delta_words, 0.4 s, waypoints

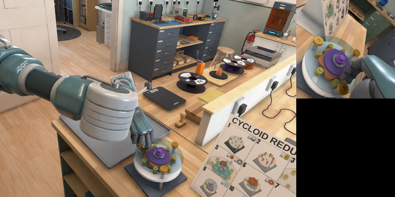R 35 537 592, 0 100 1, 66 1 -75, 31, tips 15 24 124, 24 70 125, 6 70 126, -10 40 66, -22 39 59. Base. Camera 659, 6 51 86, 99 -12 0

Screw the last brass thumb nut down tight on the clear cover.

R left 2 ccw 54 open 1t501500501i500499500m500500500r500501500l500500500 B500500500
